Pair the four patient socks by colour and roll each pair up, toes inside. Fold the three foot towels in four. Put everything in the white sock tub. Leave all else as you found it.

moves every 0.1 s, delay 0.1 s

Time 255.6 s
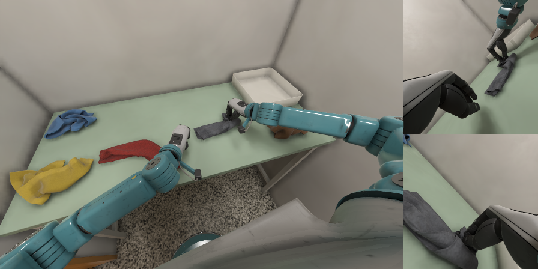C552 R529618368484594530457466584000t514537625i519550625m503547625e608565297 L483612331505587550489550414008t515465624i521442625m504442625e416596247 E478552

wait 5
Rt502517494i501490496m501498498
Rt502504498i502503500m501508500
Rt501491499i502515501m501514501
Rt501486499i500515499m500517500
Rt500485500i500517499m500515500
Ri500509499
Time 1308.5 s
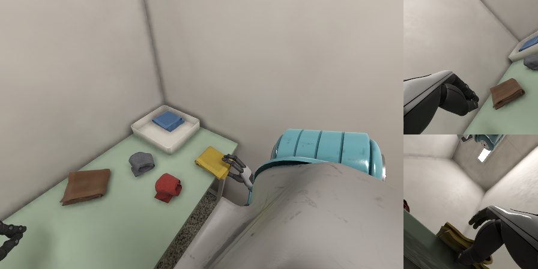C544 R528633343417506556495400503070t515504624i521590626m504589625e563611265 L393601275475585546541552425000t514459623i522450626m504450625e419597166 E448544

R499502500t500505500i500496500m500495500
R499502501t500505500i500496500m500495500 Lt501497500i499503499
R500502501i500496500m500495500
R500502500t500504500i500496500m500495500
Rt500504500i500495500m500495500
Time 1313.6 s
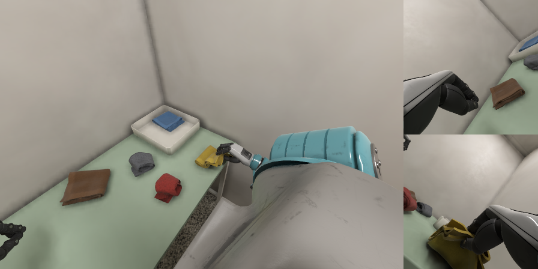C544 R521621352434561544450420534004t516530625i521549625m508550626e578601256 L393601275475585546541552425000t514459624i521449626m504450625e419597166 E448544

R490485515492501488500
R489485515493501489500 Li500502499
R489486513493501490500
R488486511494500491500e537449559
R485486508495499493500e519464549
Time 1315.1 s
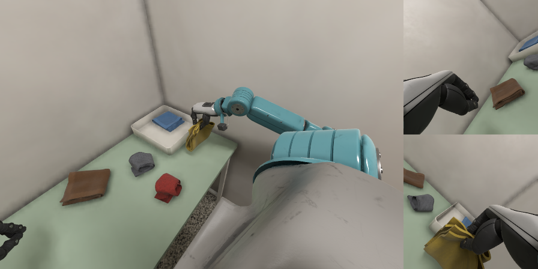C544 R497596370476596517421471553004t515529625i521548625m508549625e593576319 L393601275475585546541552425000t514459624i522449625m504450625e419597166 E448544

R475489511499500499500
R475491511500500500500
R473492510501500501500e485470526
R472492510501500502500e482468525
R473493510501500502500e480485519 Li499503499
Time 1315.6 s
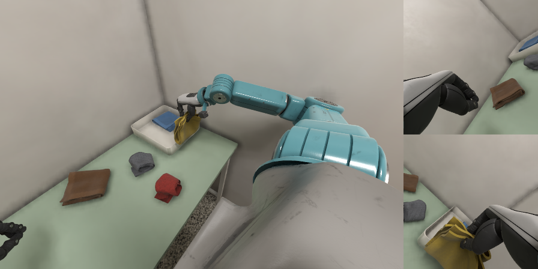C544 R483591376478596516420473554004t515529625i521548625m508549625e584562336 L393601275475585546541552425000t514458624i522449625m504450625e419597166 E448544

R474494510501500502500e476511512
R472495510502500503500
R470495510
R470495510502499502500
R471496511502499502500
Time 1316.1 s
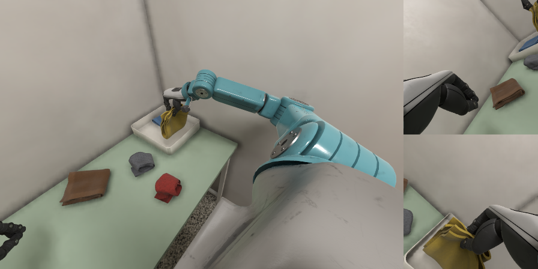C544 R468588381474595518421469553004t515529625i521548625m508549625e571566343 L393601275475585546541552425000t514459624i521449625m504450625e419597166 E448544

R473498513502500503500
R474499515
R474500515501500502500
R474500516501500502500
R475501516502500502500
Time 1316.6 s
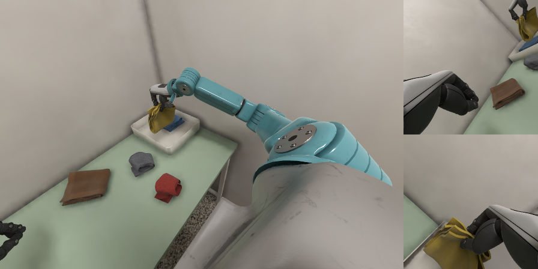C544 R454587389471593520422465552004t515529625i521548625m508549625e554573345 L393601275475585546541552425000t514459624i521449625m504450625e419597166 E448544

R475501516
R475502516501500502500 Lt501498499
R475503516501500502500
R475503516
R475504516502500501500
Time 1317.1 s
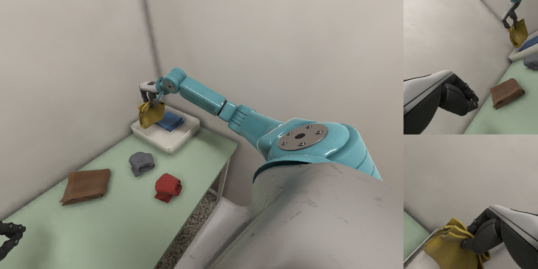C544 R441588398468592522423461551004t515529625i521549625m508549625e539575346 L393601275475585546541552425000t514459623i521449625m504450625e419597166 E448544

R476504515502500502500 Li500502499
R479505514
R484503511
R489502507 Li500502500
R495501503
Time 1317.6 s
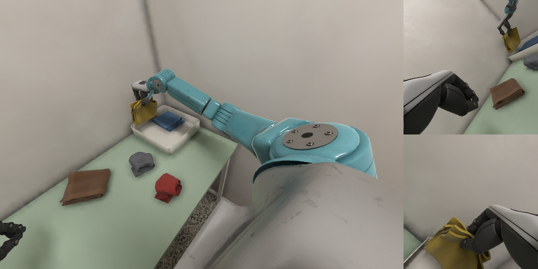C544 R430590405467591523424460551004t515529625i521549625m508549626e525573345 L393601275475585546541552425000t514459623i521449625m504450625e419597166 E448544

R499501501
hold
hold
hold
hold
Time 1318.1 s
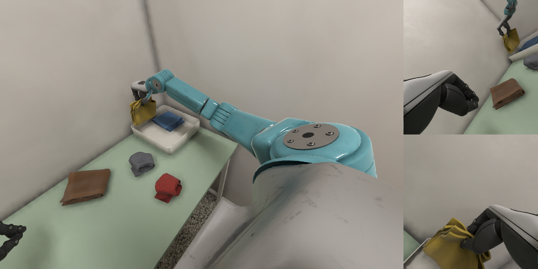C544 R429591405467591523424459551004t515529625i521549625m508549626e523573345 L393601275475585546541552425000t514459623i522449626m504450625e419597166 E448544

hold
hold
Lt501497500i499503499
hold
hold
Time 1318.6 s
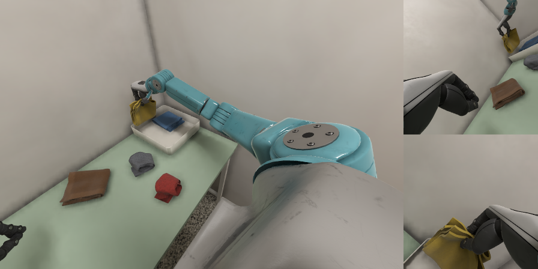C544 R429591405467591523424459551004t515529625i521549625m508549626e523573345 L393601275475585546541552425000t514459624i521450626m504450625e419597166 E448544

hold
hold
Lt501498499i500502499
hold
hold
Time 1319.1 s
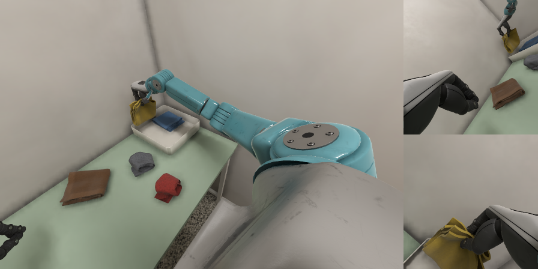C544 R429591405467591523424459551004t515529625i521549625m508549626e523573345 L393601275475585546541552425000t514459624i521450626m504450625e419597166 E448544

Lt501497499
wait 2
R499502501500500501500
R498505502
R497509504
R496512504
R496515504
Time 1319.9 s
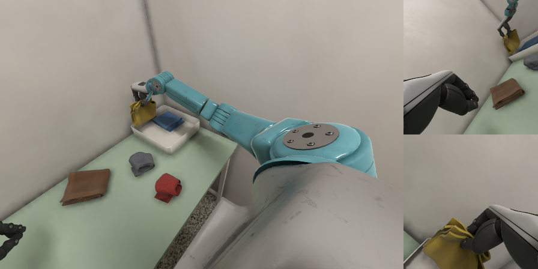C544 R428593406466591523424459551004t515529625i521549625m508549626e522573345 L393601275475585546541552425000t514459624i521449626m504450625e419597166 E448544

R497516504
R498517502
R498518501
R499518501500501501500
R500518500
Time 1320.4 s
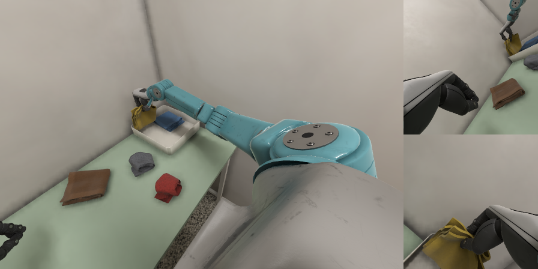C544 R427601408466591523424459551004t515529625i521549625m508549626e520575343 L393601275475585546541552425000t514459624i521449626m504450625e419597166 E448544

R501517499501500501500
R503514498501499502500
R508512495501500502500
R512510492501500502500
R513511491501500502500
